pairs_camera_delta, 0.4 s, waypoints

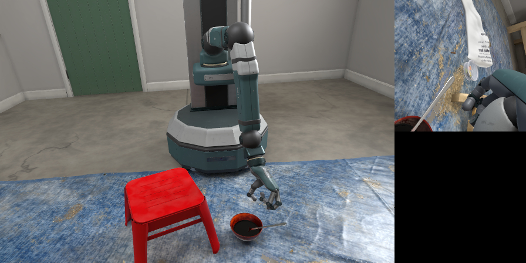R 220 259 876, -29 94 16, 69 32 -65, 26, tips 16 19 107, 16 76 108, 6 43 74. Camera 761, -7 -90 -43

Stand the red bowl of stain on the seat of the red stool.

position x=-25 y=+1 z=+8 rotation rx=+6.2 ry=+25.3 rz=-3.9 grip=+8 thumb thumb_x=-2 thumb_y=-6 thumb_z=+5 index index_x=-1 index_y=+5 index_z=+4 middle middle_x=+0 middle_y=+1 middle_z=-1
